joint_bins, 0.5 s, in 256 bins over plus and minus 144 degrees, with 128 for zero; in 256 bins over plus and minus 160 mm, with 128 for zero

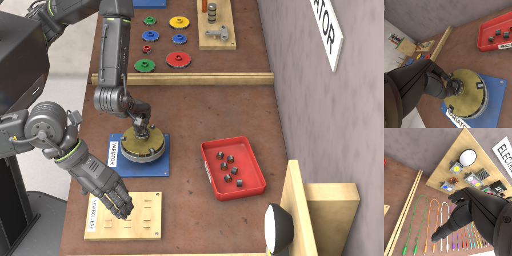R joints 141 54 -120 90 99 -71 32, 561 -308 342, 0 0 -100, 100 0 0, 81, tips 13 -10 103, 18 89 104, 3 90 105, -11 90 102, -24 88 86. L joints 133 3 -137 113 114 -78 162, 422 104 113, 0 0 -100, -16 -99 0, 6, tips 13 -26 105, 13 -53 106, 5 -36 61, -8 -34 55, -18 -32 50. Torso joints 634. Base. Camera 979 -905 1235, -27 66 -70, 92 39 1

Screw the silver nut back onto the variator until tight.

128 128 128 128 128 128 128 255 128 128 128 128 128 128 128 128 128 128 128 128 128 128 128 132 136 127 144 99 140 110 0 128 124 126 129 132 127 128 128 126 128 128 126 129 128 126 128 128 128 128
